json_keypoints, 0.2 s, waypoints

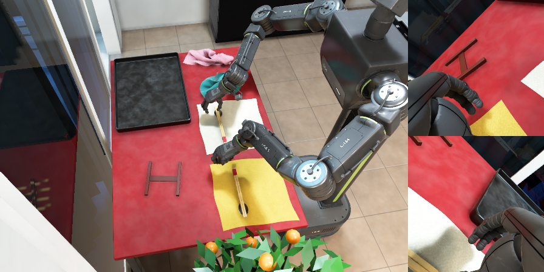R 504 -185 55, 0 0 -100, 100 0 0, 36, tips 13 15 105, 20 64 106, 5 64 106, -9 34 55, -18 33 50. L 510 83 67, 0 0 -100, -100 0 0, 36, tips 12 -15 104, 19 -64 105, 5 -64 105, -8 -34 55, -18 -33 50. Base. Camera 705 749 1161, -10 -58 -81, -99 16 1
{"right": {"points": [504.3, -184.7, 175.3, 476.1, -185.0, 55.3, 532.1, -184.9, 55.3], "thumb": [12.7, 15.2, 105.0], "index": [20.2, 63.6, 105.8], "middle": [5.2, 63.9, 105.7], "ring": [-8.7, 34.2, 55.4], "little": [-18.1, 32.9, 50.0]}, "left": {"points": [510.0, 82.6, 186.7, 481.8, 82.6, 66.7, 538.3, 82.7, 66.7], "thumb": [12.4, -14.7, 104.3], "index": [19.5, -63.8, 105.2], "middle": [4.9, -63.7, 105.2], "ring": [-8.0, -33.7, 55.1], "little": [-17.9, -32.8, 49.8]}, "base": [0.0, 0.0, 0.000]}

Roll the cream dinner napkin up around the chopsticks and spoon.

{"right": {"points": [519.3, -210.8, 174.5, 491.0, -210.8, 54.5, 547.2, -211.1, 54.4], "thumb": [12.7, 15.0, 105.0], "index": [20.2, 63.7, 105.8], "middle": [5.1, 64.0, 105.7], "ring": [-8.8, 33.9, 55.4], "little": [-17.9, 32.8, 49.9]}, "left": {"points": [521.4, 30.9, 183.0, 493.5, 30.8, 62.9, 550.2, 30.7, 63.1], "thumb": [12.5, -14.5, 104.3], "index": [19.5, -64.0, 105.2], "ring": [-8.0, -33.7, 54.7], "little": [-17.8, -32.8, 49.8]}}
